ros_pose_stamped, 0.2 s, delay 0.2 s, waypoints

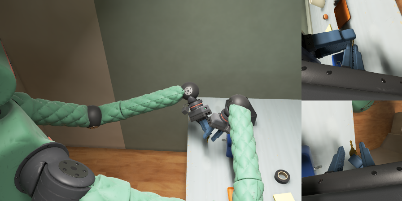R 732 -256 146, -40 33 -86, -61 60 51, 34. L 748 -236 145, -27 -73 -62, -1 65 -76, 1. Camera -10 -698 1172, 50 54 -68, 69 -72 -7
right_pose: {position: {x: 0.7318, y: -0.2558, z: 0.1457}, orientation: {x: 0.377, y: -0.887, z: -0.236, w: 0.125}}
right_gripper: {position: 0.0343}
left_pose: {position: {x: 0.7482, y: -0.2359, z: 0.1453}, orientation: {x: -0.053, y: -0.899, z: 0.416, w: 0.127}}
left_gripper: {position: 0.0009}

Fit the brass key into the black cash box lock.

right_pose: {position: {x: 0.7631, y: -0.2670, z: 0.1673}, orientation: {x: 0.320, y: -0.907, z: -0.241, w: 0.130}}
left_pose: {position: {x: 0.7577, y: -0.2310, z: 0.1449}, orientation: {x: -0.004, y: -0.893, z: 0.430, w: 0.130}}
left_gripper: {position: 0.0000}
